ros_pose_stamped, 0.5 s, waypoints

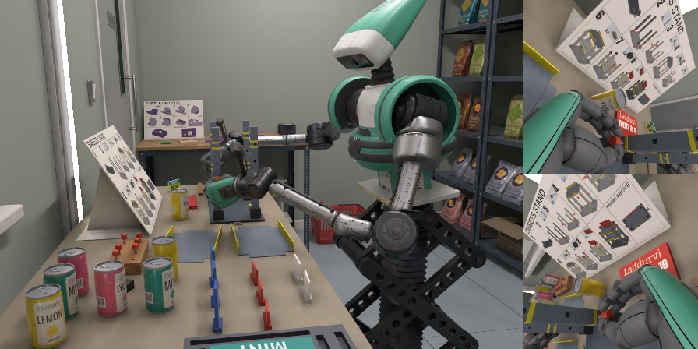R 525 -301 950, -4 99 -9, 91 0 -42, 6, tips 15 35 124, 24 55 125, 6 57 125, -10 43 57, -22 42 51. L 527 -24 948, -1 -100 -2, -90 0 43, 6, tips 15 -34 124, 24 -55 126, 6 -56 125, -10 -43 56, -22 -42 51. Base. Camera 588 1253 1229, -14 -97 -20, -99 15 -2
right_pose: {position: {x: 0.5250, y: -0.3013, z: 0.9496}, orientation: {x: -0.615, y: -0.410, z: -0.349, w: 0.576}}
right_gripper: {position: 0.0064}
right_thumb: {thumb_x: 0.0152, thumb_y: 0.0348, thumb_z: 0.1239}
right_index: {index_x: 0.0242, index_y: 0.0553, index_z: 0.1254}
right_middle: {middle_x: 0.0058, middle_y: 0.0571, middle_z: 0.1250}
right_ring: {ring_x: -0.0104, ring_y: 0.0433, ring_z: 0.0566}
right_little: {little_x: -0.0219, little_y: 0.0417, little_z: 0.0510}
left_pose: {position: {x: 0.5268, y: -0.0239, z: 0.9482}, orientation: {x: 0.602, y: -0.385, z: 0.371, w: 0.593}}
left_gripper: {position: 0.0063}
left_thumb: {thumb_x: 0.0147, thumb_y: -0.0339, thumb_z: 0.1243}
left_index: {index_x: 0.0239, index_y: -0.0550, index_z: 0.1259}
left_middle: {middle_x: 0.0061, middle_y: -0.0555, middle_z: 0.1254}
left_ring: {ring_x: -0.0101, ring_y: -0.0429, ring_z: 0.0558}
left_little: {little_x: -0.0217, little_y: -0.0418, little_z: 0.0511}
base: {forward: 0.0000, left: 0.0000, turn_left: 0.000}

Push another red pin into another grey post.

right_pose: {position: {x: 0.5252, y: -0.2953, z: 0.9502}, orientation: {x: -0.616, y: -0.410, z: -0.349, w: 0.575}}
right_gripper: {position: 0.0162}
right_thumb: {thumb_x: 0.0151, thumb_y: 0.0297, thumb_z: 0.1238}
right_index: {index_x: 0.0242, index_y: 0.0612, index_z: 0.1254}
right_middle: {middle_x: 0.0058, middle_y: 0.0631, middle_z: 0.1251}
right_ring: {ring_x: -0.0105, ring_y: 0.0433, ring_z: 0.0567}
right_little: {little_x: -0.0215, little_y: 0.0417, little_z: 0.0510}
left_pose: {position: {x: 0.5273, y: -0.0289, z: 0.9484}, orientation: {x: 0.603, y: -0.385, z: 0.371, w: 0.592}}
left_gripper: {position: 0.0189}
left_thumb: {thumb_x: 0.0145, thumb_y: -0.0274, thumb_z: 0.1245}
left_index: {index_x: 0.0237, index_y: -0.0640, index_z: 0.1260}
left_middle: {middle_x: 0.0061, middle_y: -0.0635, middle_z: 0.1255}
left_ring: {ring_x: -0.0101, ring_y: -0.0419, ring_z: 0.0568}
left_little: {little_x: -0.0217, little_y: -0.0408, little_z: 0.0521}
